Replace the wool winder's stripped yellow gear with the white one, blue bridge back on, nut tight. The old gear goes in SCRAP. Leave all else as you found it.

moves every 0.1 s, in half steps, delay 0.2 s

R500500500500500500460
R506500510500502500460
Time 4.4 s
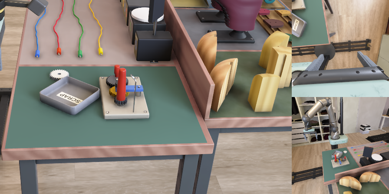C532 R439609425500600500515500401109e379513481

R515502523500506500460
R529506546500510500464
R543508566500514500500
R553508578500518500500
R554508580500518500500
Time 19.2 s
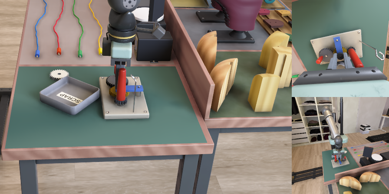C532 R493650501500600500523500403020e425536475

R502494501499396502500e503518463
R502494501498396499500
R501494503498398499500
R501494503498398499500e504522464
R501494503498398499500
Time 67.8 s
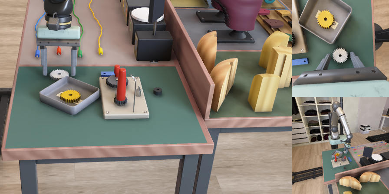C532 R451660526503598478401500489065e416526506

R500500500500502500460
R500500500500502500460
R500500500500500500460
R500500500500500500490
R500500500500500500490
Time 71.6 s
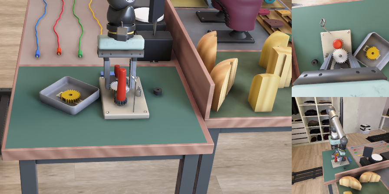C532 R493653501503597478401500485050e428536489

hold
hold
R500502500500500500510
R500502500500500500508
hold
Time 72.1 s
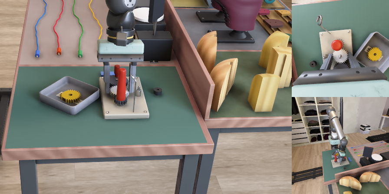C532 R493654501504598478401500485050e429536489

hold
hold
hold
R500486504
R497476514503500499500
R492482543506500501500e494494504
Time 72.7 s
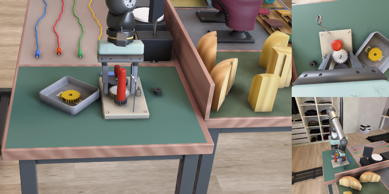C532 R493654501503598478401500485058e429536490

R489494571508500502526e502500514
R487498589508502502500e505502525
R483498597508502502500e506504528
R485502593510500503500
R487506581508500502500
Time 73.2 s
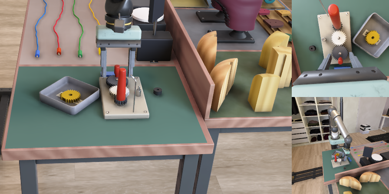C532 R490651521502599485401500486058e428535494

R491512554506500501500
R496518527504500500500
R499514506
hold
hold
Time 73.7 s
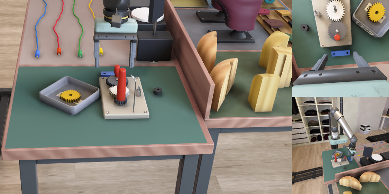C532 R488654533502599490401500486084e431537499

hold
hold
R500514500
R499528502
R499530502500498500500
R498522499
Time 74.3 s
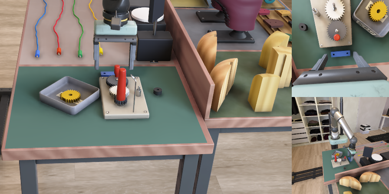C532 R488657533502599490401500486084e432539499

R501512498
hold
R500500500
R500500500500500500460
R500500500500500500460
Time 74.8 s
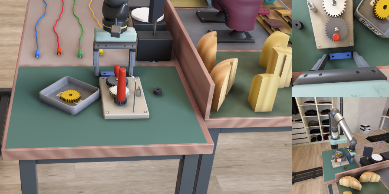C532 R488660533502599490401500485084e433540500

R500500500500500500460
R500500500500500500490
R500500500500500500490
R500500500500500500490
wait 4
R500486500
R500468500
R500442500e476476486
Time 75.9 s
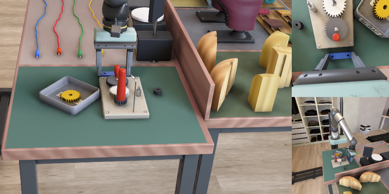C532 R488659533502599490401500485069e433540500

R500426496
R505426480
R514438462
R523466440
R528492425
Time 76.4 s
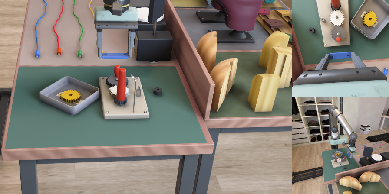C532 R490641527502599490401501485069e425532495

R531508419e509510460
R531514419e512514459
R528514425e511514465
R523514436e508514470
R516514459
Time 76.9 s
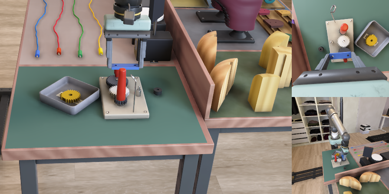C532 R497643508502599490401500485069e426535485

R507516481
R503512495
hold
hold
hold
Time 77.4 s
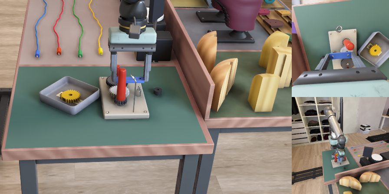C532 R500646502502599490401500485069e428537483

R499502502
R499506502
R500512500
R500516500
R500518500
R500518500
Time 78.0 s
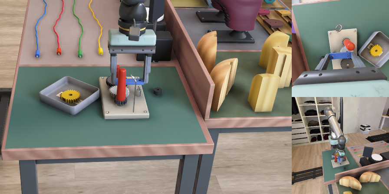C532 R500648502502599490401500485069e429538483

R500518500
R500516500
hold
R500502500
hold
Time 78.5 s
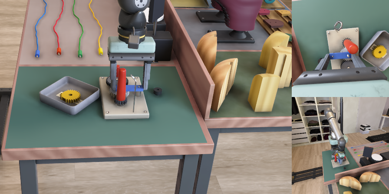C532 R500652502502599490401500485069e431539483

hold
R500502500500500500511
hold
hold
hold
hold
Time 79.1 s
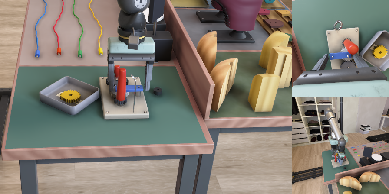C532 R499652502502599490401500485080e431539483

hold
R500484500500496500500
R504468502502492501460
R518462509504482502460
R533470519506474505460
R546488525506470505489
R553508529507468504500e539546488
